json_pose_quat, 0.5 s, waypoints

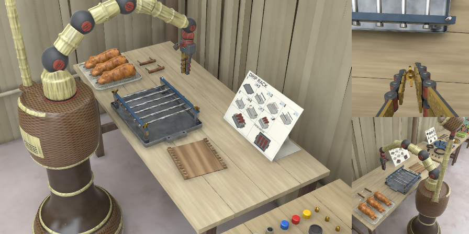R 725 -255 167, -4 2 -100, 25 97 1, 16. Base. Camera -1039 -1673 1462, 62 53 -58, 65 -76 0
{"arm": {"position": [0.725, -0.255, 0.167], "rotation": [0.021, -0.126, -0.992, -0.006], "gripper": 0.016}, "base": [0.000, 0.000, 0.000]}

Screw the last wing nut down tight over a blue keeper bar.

{"arm": {"position": [0.702, -0.224, 0.176], "rotation": [0.021, 0.159, -0.987, 0.000], "gripper": 0.009}}
